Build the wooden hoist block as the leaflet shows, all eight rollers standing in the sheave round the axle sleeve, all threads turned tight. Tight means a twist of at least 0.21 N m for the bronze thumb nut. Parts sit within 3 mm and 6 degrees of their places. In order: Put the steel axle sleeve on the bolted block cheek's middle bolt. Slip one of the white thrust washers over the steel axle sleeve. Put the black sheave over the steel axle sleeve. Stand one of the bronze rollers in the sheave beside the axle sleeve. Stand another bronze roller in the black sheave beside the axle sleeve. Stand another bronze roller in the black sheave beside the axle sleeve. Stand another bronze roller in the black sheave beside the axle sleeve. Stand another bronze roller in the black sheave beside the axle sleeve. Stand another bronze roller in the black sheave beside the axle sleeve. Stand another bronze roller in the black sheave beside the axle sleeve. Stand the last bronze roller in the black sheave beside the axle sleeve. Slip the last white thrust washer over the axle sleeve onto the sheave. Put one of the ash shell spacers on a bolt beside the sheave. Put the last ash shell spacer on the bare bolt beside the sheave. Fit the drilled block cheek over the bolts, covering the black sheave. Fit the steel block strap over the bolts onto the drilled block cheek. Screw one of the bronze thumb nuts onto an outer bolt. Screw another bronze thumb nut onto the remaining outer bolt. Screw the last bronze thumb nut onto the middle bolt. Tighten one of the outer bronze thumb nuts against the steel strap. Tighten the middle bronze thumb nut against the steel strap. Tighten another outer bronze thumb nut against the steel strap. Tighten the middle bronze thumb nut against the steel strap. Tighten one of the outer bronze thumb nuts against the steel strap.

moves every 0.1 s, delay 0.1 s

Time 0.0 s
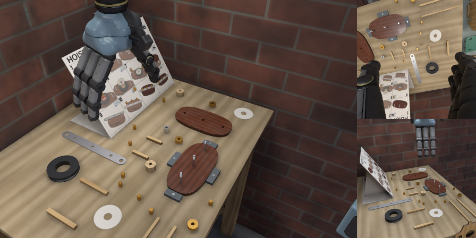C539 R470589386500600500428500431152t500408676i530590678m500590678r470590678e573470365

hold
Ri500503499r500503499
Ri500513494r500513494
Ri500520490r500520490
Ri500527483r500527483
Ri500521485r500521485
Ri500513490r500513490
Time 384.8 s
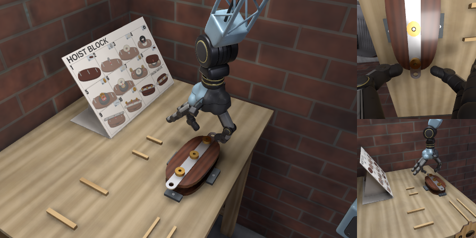C539 R524644419500600500420500560059t500458666i530622660m500540669r470625657e561477363

R497456502t500499500
R498465502t500501498e516486484
R499477501t500502498
R499489500t500501499
R499496500
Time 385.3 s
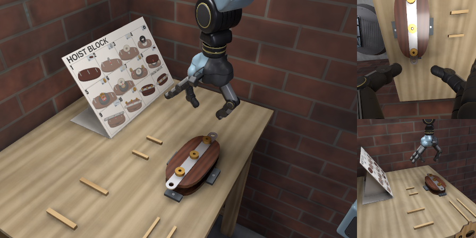C539 R522625419500600500420500560059t500458666i530622660m500541669r470625657e569470357

R500499500
hold
hold
hold
hold
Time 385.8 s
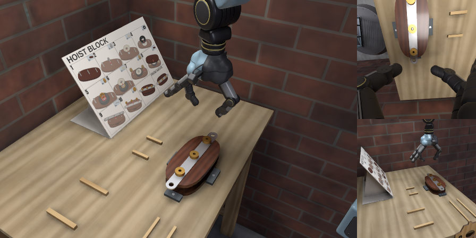C539 R522625419500600500420500560059t500458666i530622660m500541669r470625657e569470357

hold
hold
hold
hold
hold
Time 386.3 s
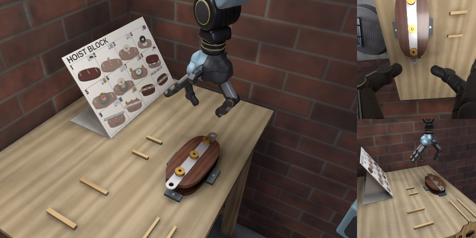C539 R522625419500600500420500560059t500458666i530622660m500541669r470625657e569470357

done
